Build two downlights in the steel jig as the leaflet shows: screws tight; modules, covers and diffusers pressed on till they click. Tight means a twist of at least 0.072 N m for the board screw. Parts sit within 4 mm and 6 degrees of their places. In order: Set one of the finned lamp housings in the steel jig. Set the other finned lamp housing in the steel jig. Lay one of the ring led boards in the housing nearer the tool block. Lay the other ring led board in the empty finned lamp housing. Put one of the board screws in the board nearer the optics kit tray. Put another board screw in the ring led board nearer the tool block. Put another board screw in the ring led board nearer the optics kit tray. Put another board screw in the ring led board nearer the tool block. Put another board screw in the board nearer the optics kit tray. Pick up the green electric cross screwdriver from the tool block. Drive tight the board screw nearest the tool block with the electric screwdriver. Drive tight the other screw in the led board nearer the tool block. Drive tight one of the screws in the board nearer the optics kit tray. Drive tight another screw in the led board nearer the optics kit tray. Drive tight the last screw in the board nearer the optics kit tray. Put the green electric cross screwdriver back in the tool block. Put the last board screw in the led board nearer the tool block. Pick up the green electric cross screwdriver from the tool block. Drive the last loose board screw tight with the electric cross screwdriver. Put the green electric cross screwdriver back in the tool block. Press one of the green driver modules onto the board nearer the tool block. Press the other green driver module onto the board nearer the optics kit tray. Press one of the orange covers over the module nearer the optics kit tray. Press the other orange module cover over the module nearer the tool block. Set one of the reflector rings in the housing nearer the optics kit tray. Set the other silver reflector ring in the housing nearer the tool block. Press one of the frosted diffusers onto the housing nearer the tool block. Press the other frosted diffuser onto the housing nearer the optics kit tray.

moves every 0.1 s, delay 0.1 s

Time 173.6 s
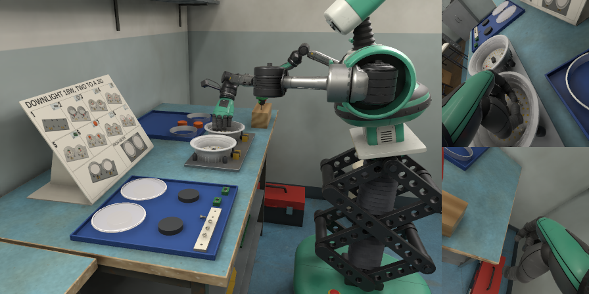C521 R572583668500600501408500540035t515513625i515581625m506543574r490540566l478539559e670564634 L496603556492600502523500597000t518463606i519445609m507456564r490458558l478459552e536544503

L500496500
L500492500
L500490500
L500492500
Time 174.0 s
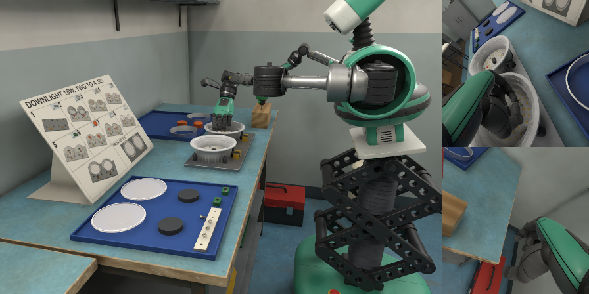C521 R572583668500600501408500540035t515513625i515581625m506543574r490540566l478539559e670564634 L496602556492600502523500597000t518463606i519445609m507456564r490458558l478459552e535544502

hold
hold
hold
L500501500496499497500t500497499
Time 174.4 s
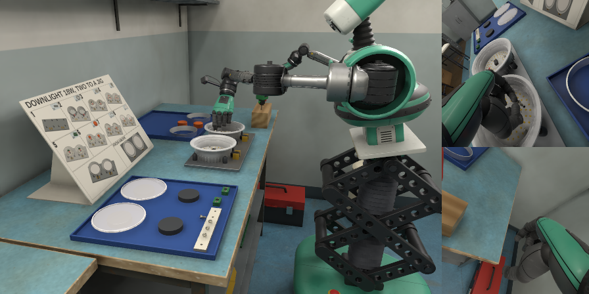C521 R572583668500600501408500540035t515513625i515581625m506543574r490540566l478539559e670564634 L496600556492600502523500597000t518463606i519445609m507456564r490458558l478459552e535543502

L500503500492499493500e512498523
L501504500490499491500e517496532
L500503500490499491500e523498535
L501502500492499492500
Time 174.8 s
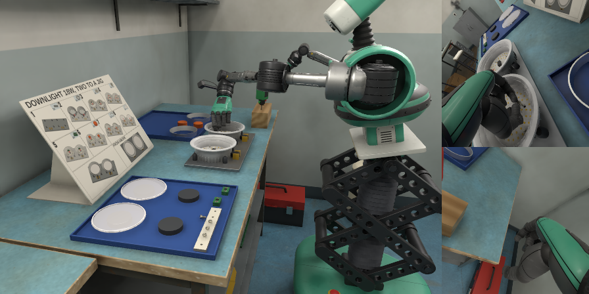C521 R572583668500600501408500540035t515513625i515581625m506543574r490540566l478539559e670564634 L496601556500600493522507597000t518463606i519446609m507456564r490458558l478459552e540542510

L501500500494500495500
hold
hold
L500500499500500500500
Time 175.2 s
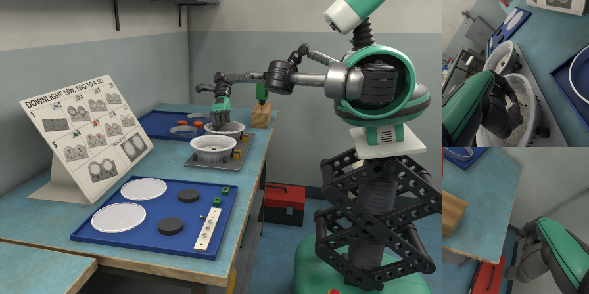C521 R572583668500600501408500540035t515513625i515581625m506543574r490540566l478539559e670564634 L496602556508598484522514597000t518463606i519446609m507456564r490458558l478459552e547544521

hold
L500499500
hold
hold
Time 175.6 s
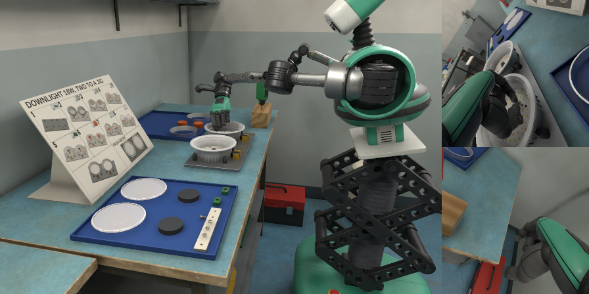C521 R572583668500600501408500540035t515513625i515581625m506543574r490540566l478539559e670564634 L496602556508598484522514597000t518463606i519446609m507456564r490458558l478459552e547544520

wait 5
L500501500
hold
hold
hold
L500500500
L500501499
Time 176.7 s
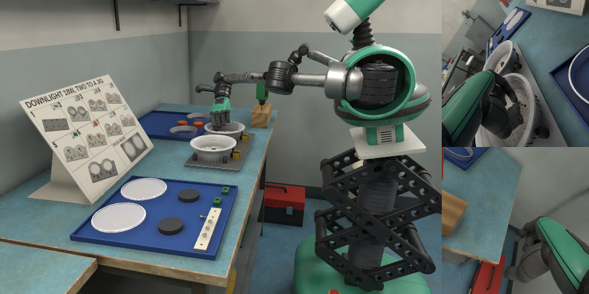C521 R572583668500600501408500540035t515513625i515581625m506543574r490540566l478539559e670564634 L496602556508598484522514597000t518463606i519446609m507456564r490458558l478459552e548545521

hold
hold
hold
L500500500
L500501500
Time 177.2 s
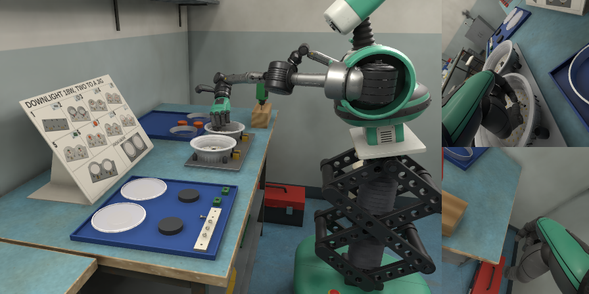C521 R572583668500600501408500540035t515513625i515581625m506543574r490540566l478539559e670564634 L496602555508598484522514597000t518463606i519446609m507456564r490458558l478459552e547545520

hold
hold
hold
L500499500504501503500
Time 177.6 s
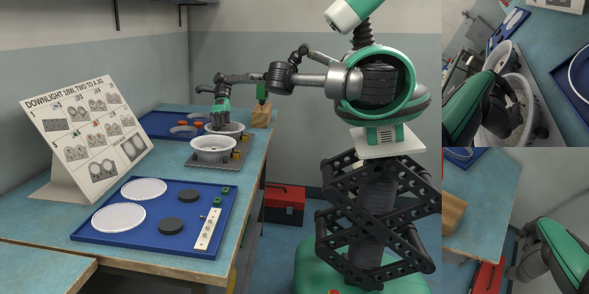C521 R572583668500600501408500540035t515513625i515581625m506543574r490540566l478539559e670564634 L496603556508598484522514597000t518463606i519446609m507456564r490458558l478459552e548545521

L499498500508501507500
L499498499510501508500e475486466
L500499499509501507500
L500499500506500505500
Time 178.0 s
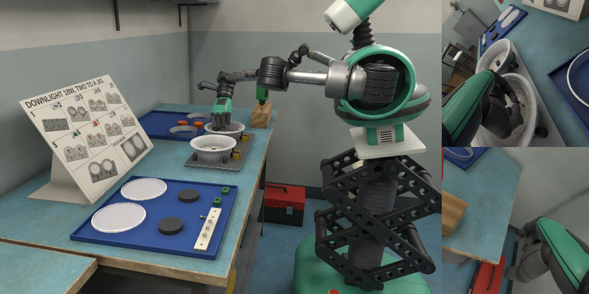C521 R572583668500600501408500540035t515513625i515581625m506543574r490540566l478539559e670564634 L496602556499600494523506597000t517463607i519446609m507456564r490458558l478459552e540540511

hold
hold
hold
L500501499e499506498
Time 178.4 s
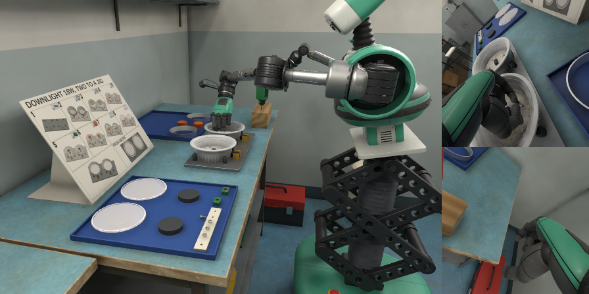C521 R572583668500600501408500540035t515513625i515581625m506543574r490540566l478539559e670564634 L496602556496600498522503597000t517463607i519446609m507456564r490458558l478459552e538539507

L501501499e498508497
L501502499e499507498
Le500505499
L500502500
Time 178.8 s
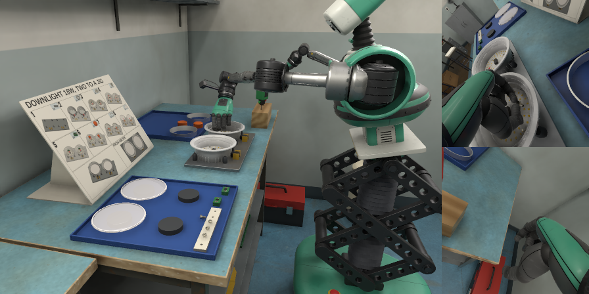C521 R572583668500600501408500540035t515513625i515581625m506543574r490540566l478539559e670564634 L496603556496600498522503597000t517463607i519446609m507456564r490458558l478459552e537541506

hold
L500501500
hold
hold
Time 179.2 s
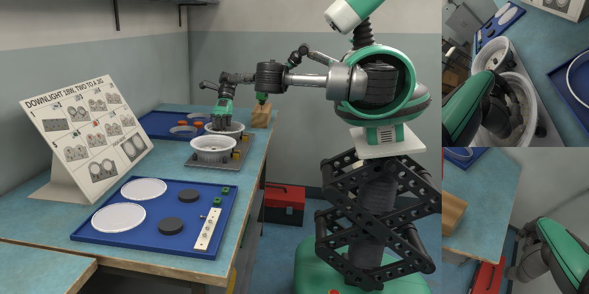C521 R572583668500600501408500540035t515513625i515581625m506543574r490540566l478539559e670564634 L496603556496600498522503597000t517463607i519446609m507456564r490458558l478459552e537542506

Le499505498
L501500500
hold
Le500505499
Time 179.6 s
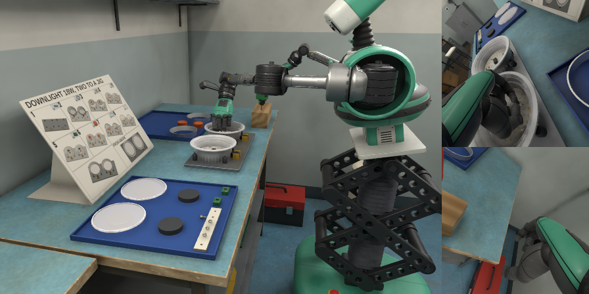C521 R572583668500600501408500540035t515513625i515581625m506543574r490540566l478539559e670564634 L496604556496600498522503597000t517463607i519446609m507456564r490458558l478459552e537544506

L500500499
L500501499
hold
hold
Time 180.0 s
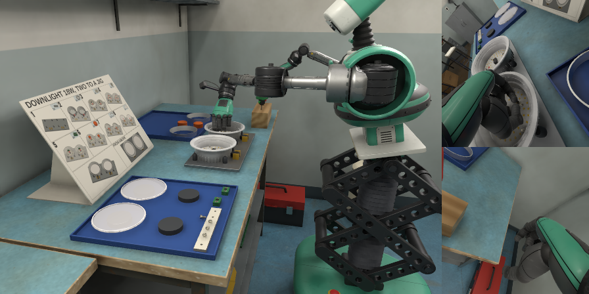C521 R572583668500600501408500540035t515513625i515581625m506543574r490540566l478539559e670564634 L496604556496600498522503597000t517464606i519446608m507456564r490458558l478459552e537545506

L500500500
L500499500
hold
hold
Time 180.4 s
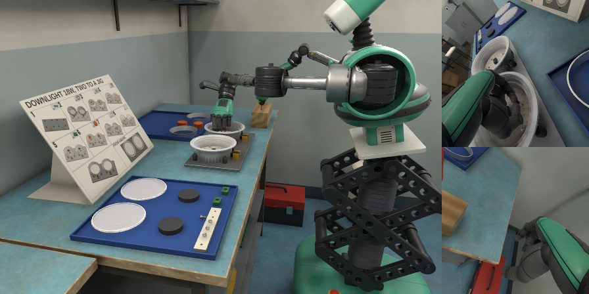C521 R572583668500600501408500540035t515513625i515581625m506543574r490540566l478539559e670564634 L496604556496600498522503597000t517464607i519446608m507456564r490458558l478459552e537545506

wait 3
L500500500
L500501500
hold
L500501500
hold
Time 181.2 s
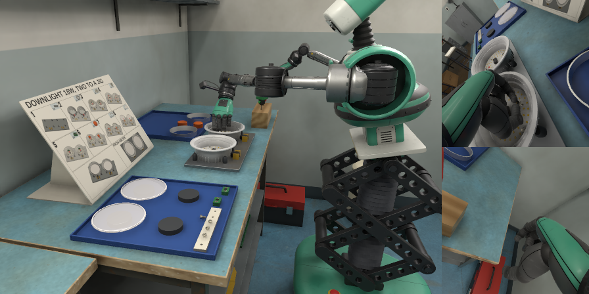C521 R572583668500600501408500540035t515513625i515581625m506543574r490540566l478539559e670564634 L496604556496600498522503597000t517464607i519446608m507456564r490458558l478459552e537545506

hold
hold
hold
L500500500
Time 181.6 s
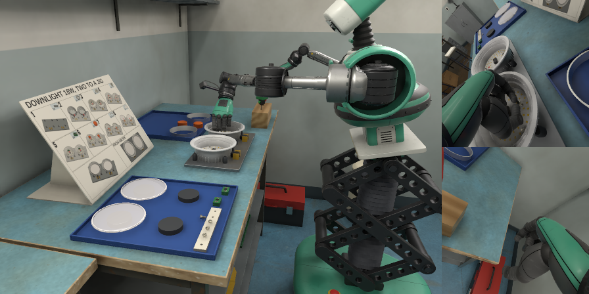C521 R572583668500600501408500540035t515513625i515581625m506543574r490540566l478539559e670564634 L496604556496600498522503597000t517464607i519446608m507456564r490458558l478459552e537545506

hold
L501500499
hold
hold
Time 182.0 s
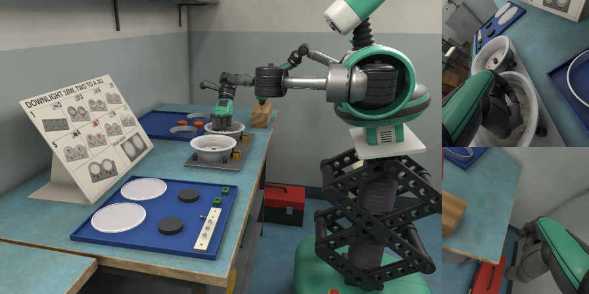C521 R572583668500600501408500540035t515513625i515581625m506543574r490540566l478539559e670564634 L496604556496600498522503597000t517464607i519446608m507456564r490458558l478459552e537545506

L500500500
hold
L500501500
hold
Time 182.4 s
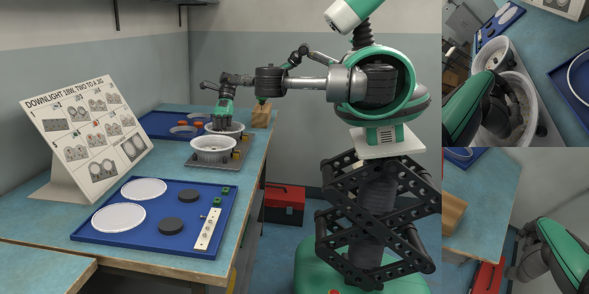C521 R572583668500600501408500540035t515513625i515581625m506543574r490540566l478539559e670564634 L496604556496600498522503597000t517464607i519446608m507456564r490458558l478459552e537545506

hold
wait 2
L500501499
hold
L500501499
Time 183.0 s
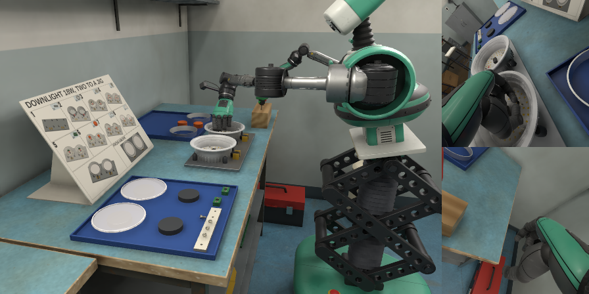C521 R572583668500600501408500540035t515513625i515581625m506543574r490540566l478539559e670564634 L496604556496600498522503597000t517464607i519446608m507456564r490458558l478459552e537545506

hold
Lt501497498
Li501503499m500500502r500500501l500500501
Lt500498499i500502499
Lt500499500i500501500m500500501
Lt499500500i500499500m500500499r500500499l500500499
Lt500501500i500498500
Lt500502500i500497500
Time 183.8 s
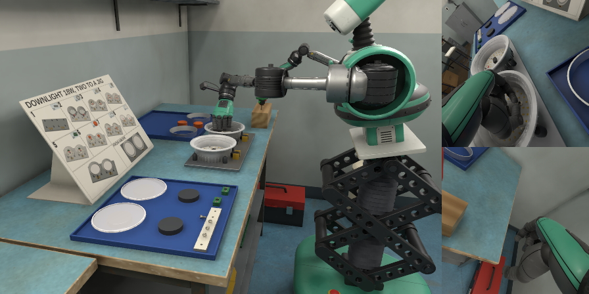C521 R572583668500600501408500540035t515513625i515581625m506543574r490540566l478539559e670564634 L496604556496600498522503597000t517464607i519447608m507456565r490458558l478459553e537545505

Lt500503500i499496500
L500500500t500504500i499493500m500500503r500500502l500500502
Lt500502500m500500506r500500504l500500503
Lr500501504l501501503
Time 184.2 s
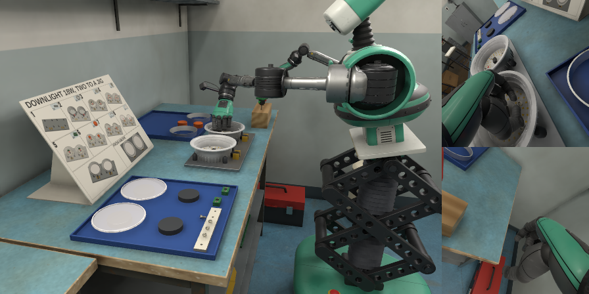C521 R572583668500600501408500540035t515513625i515581625m506543574r490540566l478539559e670564634 L496605556496600498522503597004t517467607i518441608m507456566r490458558l478459553e537545505

Lm499500506r500500502l501501502
Lr500500502l501502504
Lr500500502
hold
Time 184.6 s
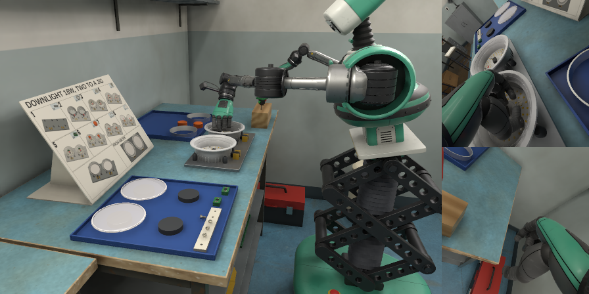C521 R572583668500600501408500540035t515513625i515581625m506543574r490540566l478539559e670564634 L496605556496600498522503597005t517468607i518438608m506456573r490459562l478460556e537546505

Lm500500501r500500502l500500502
L500499500r500500502
hold
L500498500
L500497500r500501501
L500496500
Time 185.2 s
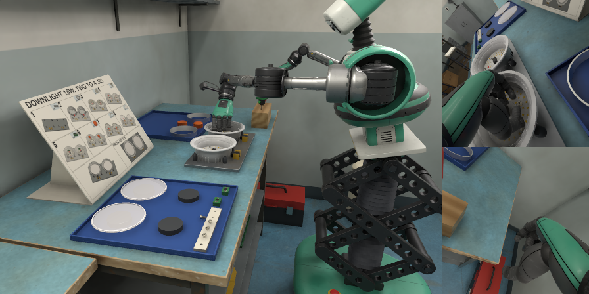C521 R572583668500600501408500540035t515513625i515581625m506543574r490540566l478539559e670564634 L496604556496600498522503597005t517468607i518438608m506457574r490459565l478461560e537545506

L501494499
L502492499
L502491499e499491498
L502492499e499490499
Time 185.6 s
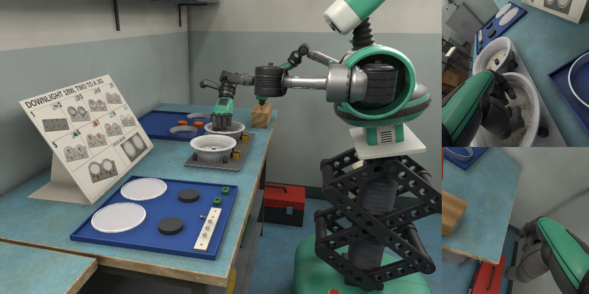C521 R572583668500600501408500540035t515513625i515581625m506543574r490540566l478539559e670564634 L496602556496600498522503597005t517468607i518438608m506457574r490460566l478461560e537544505

hold
hold
L500499500
hold
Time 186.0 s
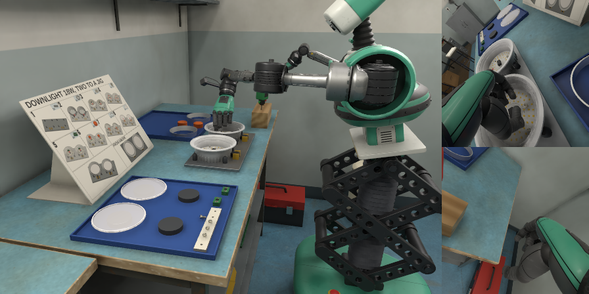C521 R572583668500600501408500540035t515513625i515581625m506543574r490540566l478539559e670564634 L497600555496600498522503597005t517468607i518438608m506457574r490460566l478461560e536542504

hold
hold
L499490495500502500500
L499482488500505500500e492482483
L498484476500511499500e488472467
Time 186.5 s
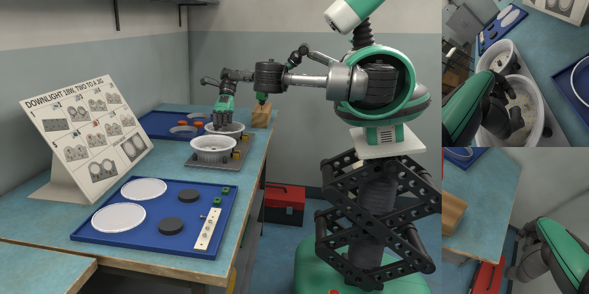C521 R572583668500600501408500540035t515513625i515581625m506543574r490540566l478539559e670564634 L497599555496600498523503597005t517468607i518438608m506457574r490460566l478461560e536541503

L498493465500515499500e486474454
L497497458500518499500
L497498456500519499500
L498497457499519499500
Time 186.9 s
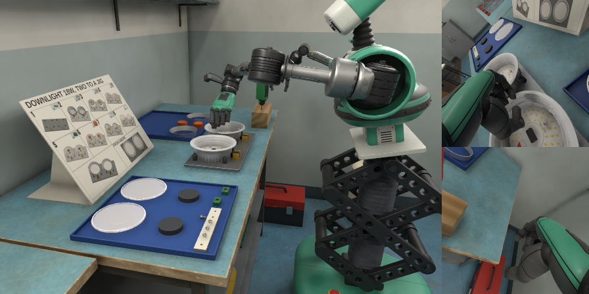C521 R572583668500600500408500540035t515513625i515581625m506543574r490540566l478539559e670564634 L496594542496600499542503591005t517468607i518438608m506457574r490460566l478461560e530531486

L499498457499519499500
L498498458500519499500
L498498457500519499500
L498498457499519500500
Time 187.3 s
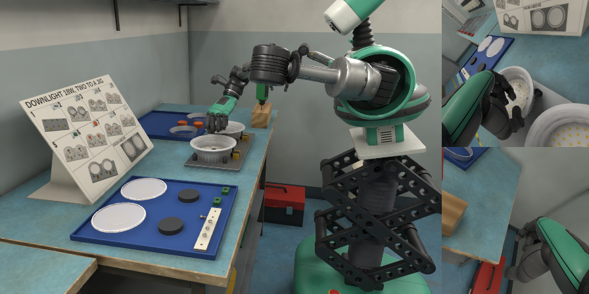C521 R572583668500600500408500540035t515513625i515581625m506543574r490540566l478539559e670564634 L495594526496600499563503577005t517468607i518438608m506457574r490460566l478461560e530528462

L498498457499519500500
L498498458500518499500
L498498458500518499500e528502445
L497498457500519500500e533503448
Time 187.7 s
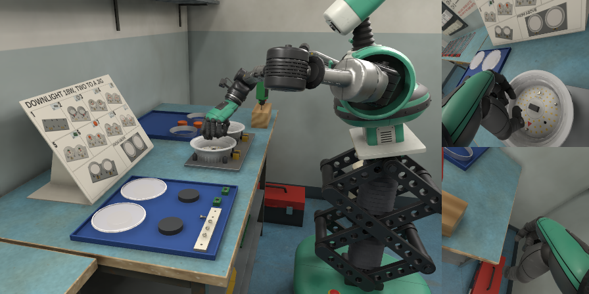C521 R572583668500600500408500540035t515513625i515581625m506543574r490540566l478539559e670564634 L494593506497600500584503554005t517468607i518438608m506457574r490460566l478461560e537527439

L498499457500519500500
L499500458500519499500
L498499458499519499500
L497500457499519500500
